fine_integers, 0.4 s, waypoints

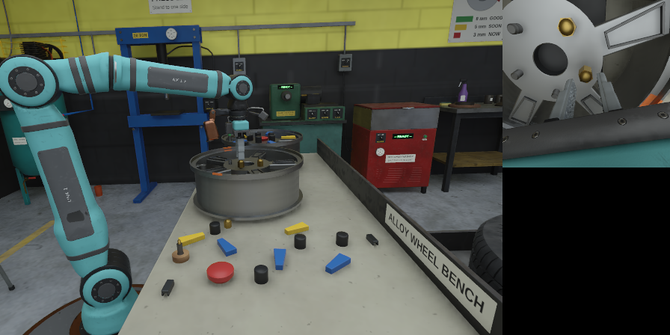R 450 -266 190, -1 1 -100, -75 -66 0, 32. Base. Camera -382 -809 435, 82 49 -28, 51 -86 -3
44966,-26613,19007,-28641,12857,121,3178,0,0,0

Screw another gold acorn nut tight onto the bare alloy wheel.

45068,-26629,16144,-28524,13243,-6,3178,1,0,1
